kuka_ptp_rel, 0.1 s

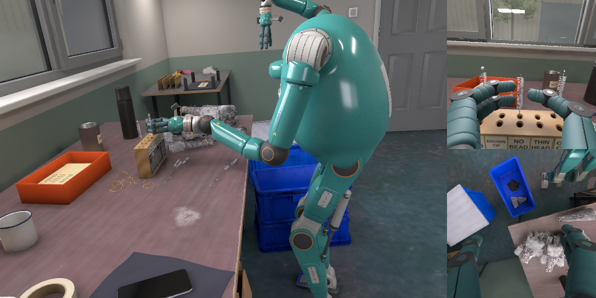R joints -28 103 69 108 113 -112 -63, 298 -451 1141, 0 0 -100, 0 100 0, 126, tips 0 -75 146, 12 74 147, -12 74 147. L joints 26 9 -13 97 -61 -37 156, 630 221 925, 97 23 6, 23 -97 0, 17, tips 0 17 129, 12 -17 131, -12 -16 131. Torso joints 465. Base. Camera -89 1319 1273, 33 -88 -35, -94 -32 -8

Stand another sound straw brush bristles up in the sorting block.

L: PTP_REL {A1 -1.26, A2 -0.33, A3 -0.43, A4 1.85, A5 0.05, A6 -0.48, A7 -0.89}
L: GRIP(17.6)
